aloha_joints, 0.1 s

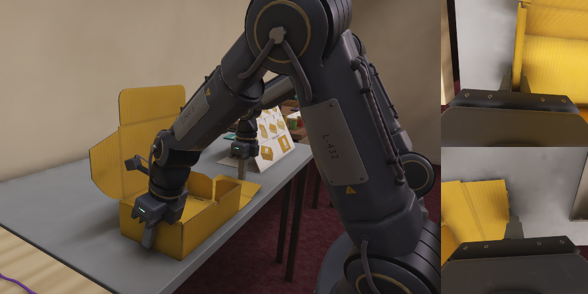R joints -19 35 -25 92 -3 55 0, 501 -217 25, 0 6 -100, 0 -100 -6, 0. L joints -6 25 -4 109 -34 34 27, 496 215 21, 30 0 -95, 0 -100 0, 13. Torso joints 374. Base. Camera 93 635 396, 48 -83 -28, -86 -51 5
[-0.109, 0.442, -0.075, 1.896, -0.601, 0.585, 0.467, 0.12, -0.329, 0.612, -0.442, 1.601, -0.056, 0.963, -0.005, 0.00, 0.374, 0.000, 0.000, 0.000]

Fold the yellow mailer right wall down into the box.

[-0.120, 0.458, -0.094, 1.909, -0.627, 0.548, 0.497, 0.12, -0.259, 0.566, -0.377, 1.569, 0.042, 1.031, -0.090, 0.00, 0.373, 0.000, 0.000, 0.000]
